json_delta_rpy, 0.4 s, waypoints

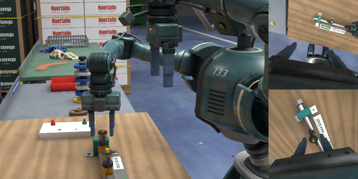R 428 -85 109, 0 0 -100, -98 22 0, 46. L 311 167 328, 0 0 -100, 0 -100 0, 110. Base. Camera 520 991 512, -17 -95 -25, -98 18 -1

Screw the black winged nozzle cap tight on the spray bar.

{"right": {"position": {"x": -14.5, "y": 0.6, "z": 76.7}, "rotation": {"roll": 0.0, "pitch": 0.0, "yaw": 0.1}}, "left": {"position": {"x": -0.2, "y": 0.1, "z": 0.1}}, "base": {"forward": -0.1, "left": -0.1, "turn_left": 0.0}}
